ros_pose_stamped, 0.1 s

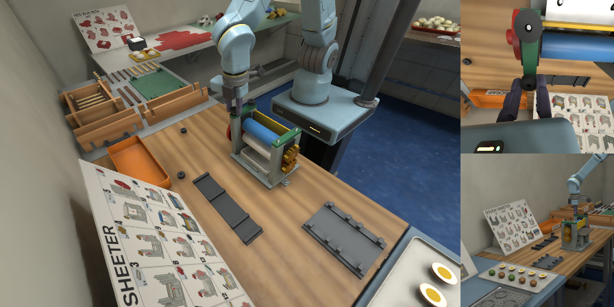R 487 35 198, -2 0 -100, -28 96 0, 24. Base. Camera 815 449 539, -41 -59 -70, -78 62 -6
pose: {position: {x: 0.4870, y: 0.0347, z: 0.1977}, orientation: {x: 0.139, y: -0.990, z: -0.001, w: 0.008}}
gripper: {position: 0.0243}
base: {forward: 0.0000, left: 0.0000, turn_left: 0.000}

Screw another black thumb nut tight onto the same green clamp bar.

pose: {position: {x: 0.4921, y: 0.0354, z: 0.1977}, orientation: {x: -0.100, y: -0.995, z: 0.002, w: 0.009}}
gripper: {position: 0.0000}
base: {forward: 0.0000, left: 0.0002, turn_left: 0.000}
